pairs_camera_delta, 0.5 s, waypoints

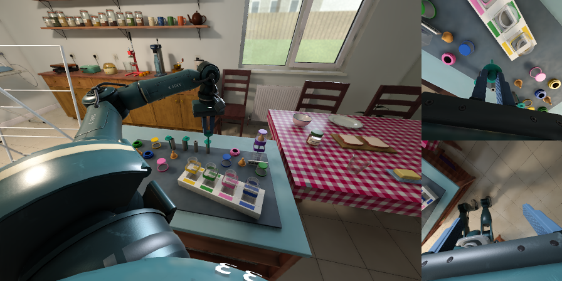R 453 65 4, 0 81 59, 69 42 -58, 110. L -10 -41 569, -1 80 60, -97 13 -19, 17. Base. Head 46 36. Camera 531, 0 -81 -59

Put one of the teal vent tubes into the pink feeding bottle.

R: position x=+0 y=+0 z=+0 | L: position x=+75 y=+74 z=-109 rotation rx=+0.0 ry=+23.1 rz=+16.9 grip=-3
